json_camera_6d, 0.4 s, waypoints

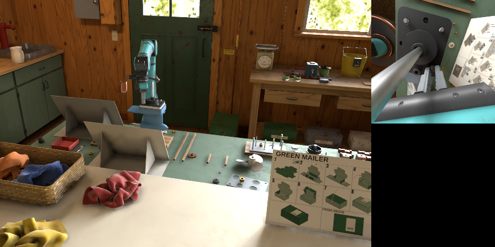R -250 -132 1936, -2 91 41, 21 40 -89, 12. Base. Camera 967, 2 -91 -41
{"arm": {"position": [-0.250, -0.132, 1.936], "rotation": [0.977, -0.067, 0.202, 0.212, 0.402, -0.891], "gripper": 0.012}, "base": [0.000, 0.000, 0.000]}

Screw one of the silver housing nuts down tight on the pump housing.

{"arm": {"position": [-0.250, -0.133, 1.939], "rotation": [0.893, 0.206, -0.401, -0.450, 0.354, -0.820], "gripper": 0.007}, "base": [0.000, 0.000, 0.000]}
